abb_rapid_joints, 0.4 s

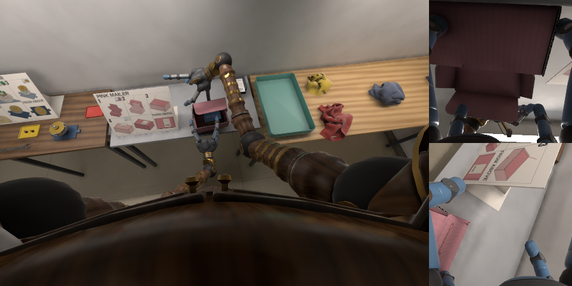R joints -18 28 7 73 40 -89 18, 725 114 254, 1 70 -71, 100 -4 -3, 139, tips 0 -80 179, 146 0 158, 0 79 179, -153 0 150. L joints -55 -6 6 62 -116 -60 89, 581 25 101, 100 5 4, -1 68 -73, 191, tips 0 105 179, 108 2 178, 0 -105 179, -105 0 179. Torso joints 605. Base. Camera 92 -3 1043, 37 -2 -93, -6 -100 0
T_ROB_R: MoveAbsJ [-18.1,27.8,6.7,72.6,40.0,-88.7,18.1], vmax, fine, tool0;
T_ROB_R: g_MoveTo 139.2;
T_ROB_R: Set_thumb [0.0,-79.6,179.0];
T_ROB_R: Set_index [145.7,0.4,157.8];
T_ROB_R: Set_middle [0.0,79.2,178.8];
T_ROB_R: Set_ring [-153.1,-0.1,150.2];
T_ROB_L: MoveAbsJ [-54.8,-5.9,6.4,62.3,-115.6,-60.0,88.6], vmax, fine, tool0;
T_ROB_L: g_MoveTo 190.6;
T_ROB_L: Set_thumb [0.0,105.2,179.1];
T_ROB_L: Set_index [108.0,1.7,178.2];
T_ROB_L: Set_middle [0.1,-104.9,178.7];
T_ROB_L: Set_ring [-105.0,0.4,179.3];
Set_torso [604.9];
Set_base [0.0,0.0,0.0];

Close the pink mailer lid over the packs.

T_ROB_R: MoveAbsJ [-18.3,27.3,7.2,72.6,40.8,-88.3,18.9], vmax, fine, tool0;
T_ROB_R: g_MoveTo 139.5;
T_ROB_R: Set_thumb [0.0,-79.5,179.0];
T_ROB_R: Set_index [145.9,0.4,158.1];
T_ROB_R: Set_middle [0.0,79.5,178.8];
T_ROB_R: Set_ring [-156.0,-3.3,143.3];
T_ROB_L: MoveAbsJ [-54.9,-6.2,4.8,67.4,-113.9,-61.7,82.0], vmax, fine, tool0;
T_ROB_L: g_MoveTo 189.3;
T_ROB_L: Set_thumb [0.0,104.2,179.4];
T_ROB_L: Set_index [98.6,-1.9,180.0];
T_ROB_L: Set_middle [0.1,-105.5,178.6];
T_ROB_L: Set_ring [-104.9,0.3,179.3];
